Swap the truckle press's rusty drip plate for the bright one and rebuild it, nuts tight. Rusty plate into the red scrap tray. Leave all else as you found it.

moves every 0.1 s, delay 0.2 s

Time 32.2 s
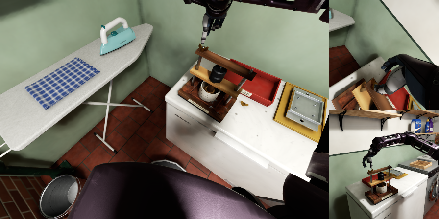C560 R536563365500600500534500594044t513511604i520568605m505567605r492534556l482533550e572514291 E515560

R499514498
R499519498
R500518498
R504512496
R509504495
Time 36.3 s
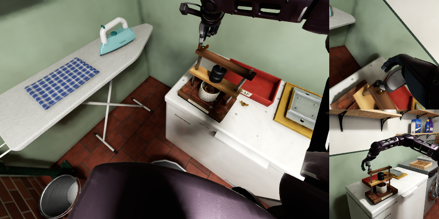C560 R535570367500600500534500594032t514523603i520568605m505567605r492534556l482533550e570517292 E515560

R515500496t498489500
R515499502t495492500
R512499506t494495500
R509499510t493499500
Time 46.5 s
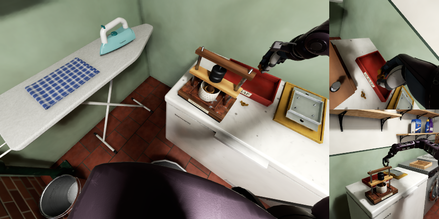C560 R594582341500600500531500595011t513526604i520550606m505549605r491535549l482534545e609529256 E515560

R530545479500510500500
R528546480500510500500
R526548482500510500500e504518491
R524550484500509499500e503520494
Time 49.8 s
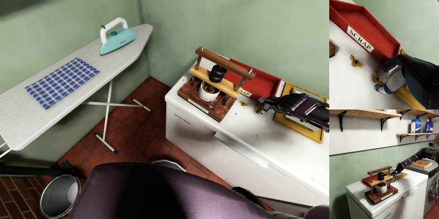C560 R618627326500600501560499580042t513512604i520567605m505567605r492534556l482533550e614551248 E515560

R482445509499502500500
R478446511
R475449513499501500500
R472450515500501500500
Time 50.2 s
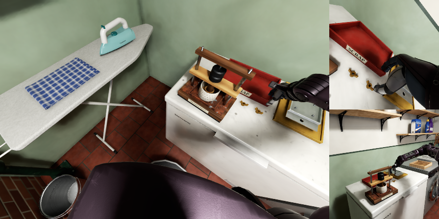C560 R614606328500600501561499579045t513511604i520568605m505568605r492534556l482533550e615543246 E515560

R469452517
R467455519500501500500e488474523
R464458520e482465527
R461460520500501500500e477459527
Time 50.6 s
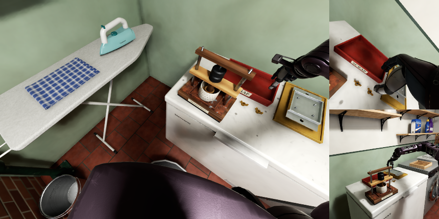C560 R604586334500600500562500578045t513511604i520568605m505568605r492534556l482533550e612535251 E515560

R457464520e473460527
R454470519500501500500e469463527
R449478516500501500500e466465526
R444486511e465471525
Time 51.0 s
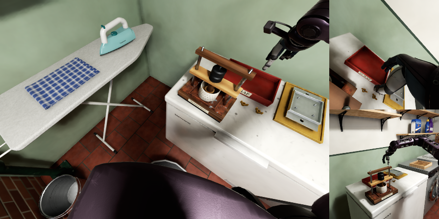C560 R589571342500600500563500578045t513511604i520568605m505568605r492534556l482533550e604520262 E515560

R443492505500501500500e464473522
R445497501e466478519
R455498499e473485515
R467500498e480490510
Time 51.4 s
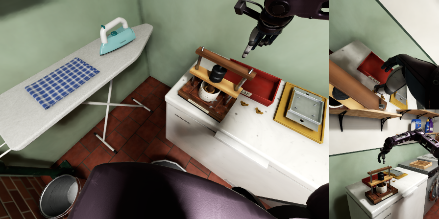C560 R568564347500600500564500577045t513511604i520568605m505568605r492534556l482533550e590508272 E515560

R483500498e488493504
R494500499
hold
hold
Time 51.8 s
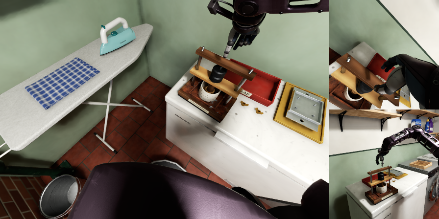C560 R554564346500600500565500576045t513511604i520568605m505568605r492534556l482533550e581502276 E515560

hold
hold
R498507499
R499515499
R500521499500501500500
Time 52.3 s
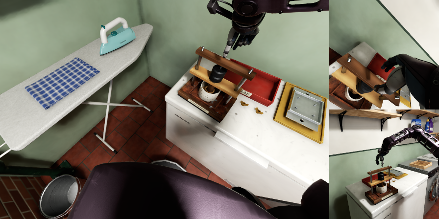C560 R554564346500600500564500576045t513511604i520568605m505568605r492534556l482533550e581502276 E515560

R500521499
R499518499
R498512499
R498507499
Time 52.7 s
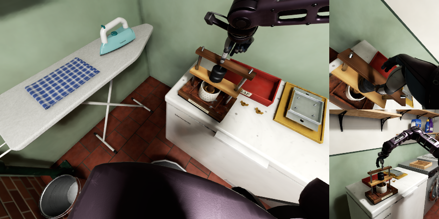C560 R555571346500600500565500576045t513511604i520568605m505568605r492534556l482533550e581505279 E515560

hold
hold
Rt500506500i500495500m500495500
hold
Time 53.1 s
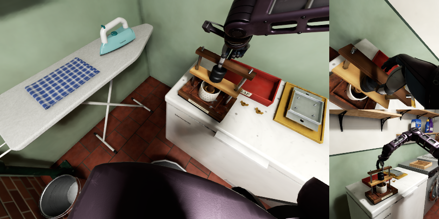C560 R554575346500600500565500576045t513511604i520568605m505568605r492534556l482533550e581507280 E515560

Rt500506500i500495500m500495500
Rt500505500i500495500m500495500
Rt500504500i500495500m500495500
R499499499t500504500i500495500m500495500
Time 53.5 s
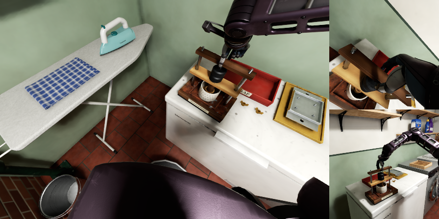C560 R554575346500600500565500576035t513516605i520564605m505564605r492534556l482533550e581507280 E515560

Rt500499500i500497500m500495500
Rt500504499m500499499r500500499
Rt500509498i499497499m500498499r500500497l500500498
Ri499498499
Ri499496499m500496499
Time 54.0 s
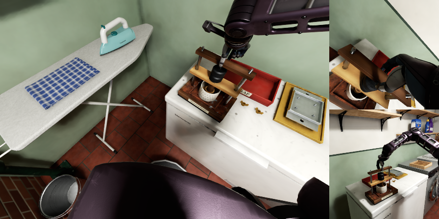C560 R555575346500600500565500576030t513517605i520559606m505559605r492534555l482533550e581507280 E515560

R499495499t501508499r500500498l501500498
R499490500r500500498
R499483500r500500498l501500498e498491495
R498480499e497490494
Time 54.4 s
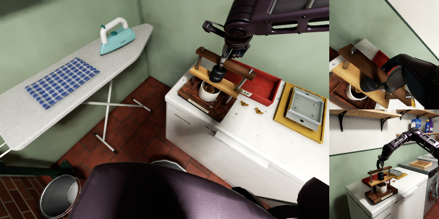C560 R555574346500600500565500576028t513519604i520560605m505560605r492534553l482533548e582507279 E515560

R498480499r500500498l500500498e498491494
R498484499e499494495
R499490499
hold
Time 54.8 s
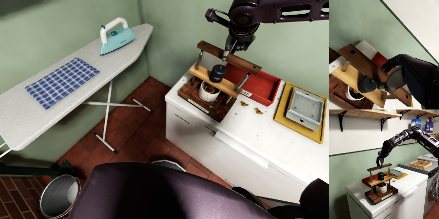C560 R554568346500600500565500576028t513519605i520559605m505560605r492534551l483533546e581504277 E515560

hold
Rr500501499l500501499
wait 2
R503490500
R510483499500499500500
R525485497
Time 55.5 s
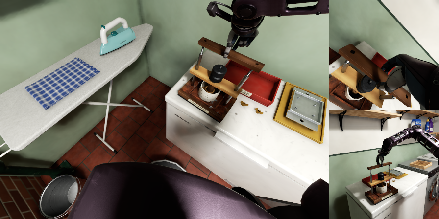C560 R555565346500600500565500576028t513519605i520559605m505560605r492535549l482534544e581503277 E515560

R539495494500499500500
R549506490e530511477
R551514487500499500500e531514475
R550520483e531517473
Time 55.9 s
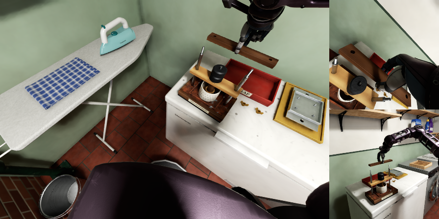C560 R564561345500600500564500577028t513519605i520559605m505560605r492535549l482534544e587503271 E515560

R547523480500499499500e533525472
R545525477500499499500e533531470
R544526476e532536468
R542527473500499500500e529537465
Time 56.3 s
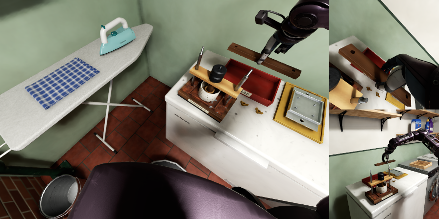C560 R584568339500600500563500577028t513519605i520559605m505560605r492535549l482534544e599510261 E515560

R540527471500499500500e525538463
R537528468e521539460
R535528466500499499500e516539459
R533529464e512537457
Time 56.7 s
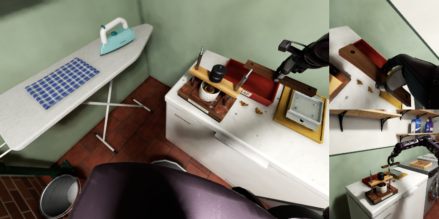C560 R602579329500600500562500578028t513519605i520559605m505560605r492535549l482534544e611525247 E515560

R531530463499499500500e508534455
R529530461
R526530460
R523531458
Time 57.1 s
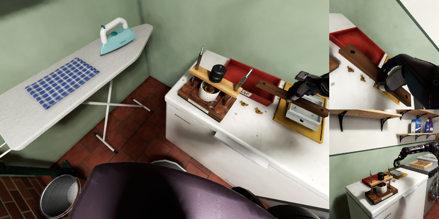C560 R617593313500600499561501579028t513519605i520559605m505560605r492535549l482534544e617543226 E515560

R520531457500499500500
R517532456
R515532456
R511533456500499499500
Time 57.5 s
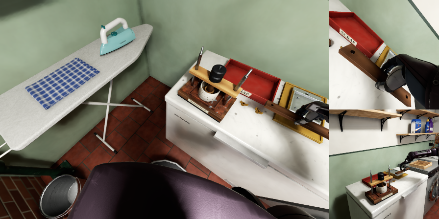C560 R626604299500600499560501580028t513519605i520559605m505560605r492535549l482534544e615550213 E515560

R509534455
R505535457
R502535462
R500532475
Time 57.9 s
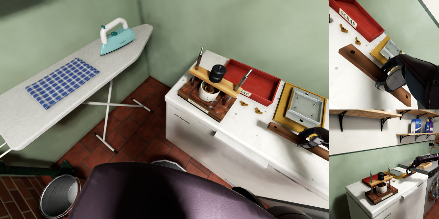C560 R632618281500600500559500581028t513519605i520559605m505560605r492535549l482534544e609556197 E515560

R499528487
R499520497e505496508
R499513501t500506499i500497500m500497499r500501499e506494509
R499506501t500502500i500499500m500499500r500501500
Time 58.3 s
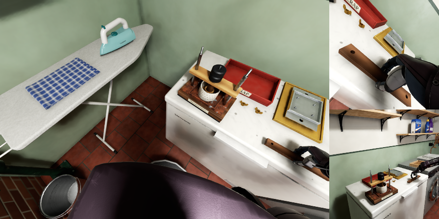C560 R632631270500600500559500581028t513519605i520559605m505559605r492535549l482534544e606557191 E515560

R499502501t500499500i500501500m500501500r500499500
Rt500497500i500503500m500504500r500499500
Rt500495500i500505500m500505500
Rt500492500i500508500m500507500r500500502l500499502
